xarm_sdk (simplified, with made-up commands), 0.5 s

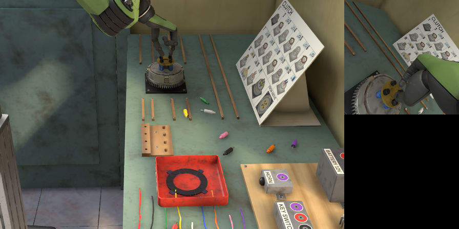R 366 -523 122, -17 -13 -98, 38 -93 5, 6, tips 15 32 124, 15 62 125, 6 44 71, -10 40 65. Base. Camera -1148 -604 814, 85 3 -53, 5 -100 3
arm.set_servo_cartesian([366.2, -522.9, 121.8, 176.8, 12.1, 21.4])
arm.set_gripper_position(50)
arm.move_thumb(15.3, 32.1, 123.9)
arm.move_index(15.4, 61.9, 125.0)
arm.move_middle(6.4, 43.8, 71.2)
arm.move_ring(-10.0, 40.0, 65.1)
base.move(0.0, 0.0, 0.0)

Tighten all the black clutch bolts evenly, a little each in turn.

arm.set_servo_cartesian([354.1, -535.7, 119.5, 177.3, 28.2, 82.1])
arm.set_gripper_position(55)
arm.move_thumb(15.3, 31.6, 123.9)
arm.move_index(15.1, 61.5, 125.0)
arm.move_middle(6.4, 43.6, 73.7)
arm.move_ring(-10.0, 40.0, 65.8)
base.move(-0.1, 0.0, 0.0)
